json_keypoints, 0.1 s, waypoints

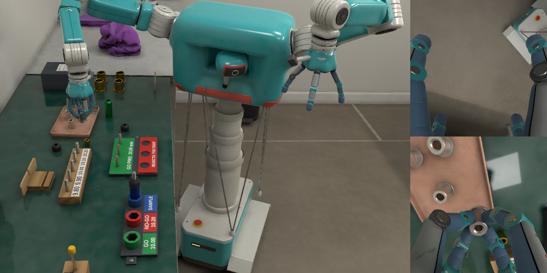R 440 -400 76, 0 0 -100, 63 78 0, 14, tips 0 -14 122, 13 0 122, 0 13 123, -14 0 123. L 479 327 321, 0 0 -100, 0 -100 0, 126, tips 0 73 123, 73 0 123, 0 -73 123, -73 0 123. Base. Camera 1538 347 820, -81 -23 -54, -31 95 5
{"right": {"points": [439.6, -399.3, 195.8, 429.5, -413.0, 75.9, 450.5, -386.8, 75.8], "thumb": [0.0, -13.5, 122.2], "index": [13.4, 0.0, 122.5], "middle": [0.0, 13.5, 122.6], "ring": [-13.6, 0.0, 122.7]}, "left": {"points": [479.3, 327.3, 441.0, 479.0, 254.3, 321.0, 479.0, 400.4, 321.0], "thumb": [0.0, 72.7, 123.1], "index": [72.8, 0.0, 123.1], "middle": [0.0, -72.8, 123.1], "ring": [-72.8, 0.0, 123.1]}, "base": [0.0, 0.0, 0.000]}

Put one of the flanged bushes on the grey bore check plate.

{"right": {"points": [460.4, -368.9, 244.6, 454.7, -377.4, 124.7, 467.1, -361.8, 124.6], "thumb": [0.0, 1.2, 113.5], "index": [-8.5, 0.0, 108.7], "middle": [0.0, -8.5, 108.6], "ring": [9.2, 0.0, 107.9]}, "left": {"points": [479.1, 327.1, 441.3, 479.0, 254.1, 321.3, 479.0, 400.2, 321.3]}, "base": [1.1, 0.0, 0.000]}
